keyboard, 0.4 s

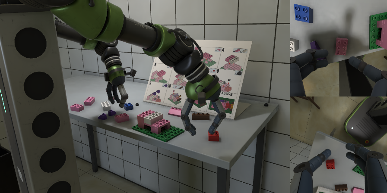R 139 319 668, 0 100 1, -99 0 14, 33, tips 0 -26 146, 12 24 147, -12 24 147. L -119 337 942, 0 100 0, 48 0 -88, 41, tips 0 29 130, 12 -29 131, -12 -28 130. Base. Camera 1138, -2 31 95, 100 6 0

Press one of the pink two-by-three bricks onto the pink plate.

R> d1 L> x1
